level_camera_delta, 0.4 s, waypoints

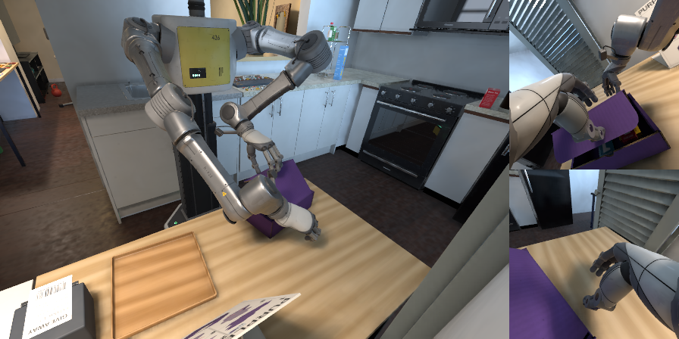R 163 533 521, 12 89 44, 94 3 -33, 52, tips 13 17 134, 25 85 135, 6 85 136, -11 85 131. L 56 427 670, 27 93 -24, -69 36 63, 55, tips 13 -15 134, 25 -86 135, 6 -86 135, -11 -87 131. Base. Camera 1397, 3 53 85, 100 -5 0

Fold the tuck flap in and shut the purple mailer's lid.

R485502511500508500499t500500500i500500500 L495510502496505496498t500499500i500500500m500500500 B500500500
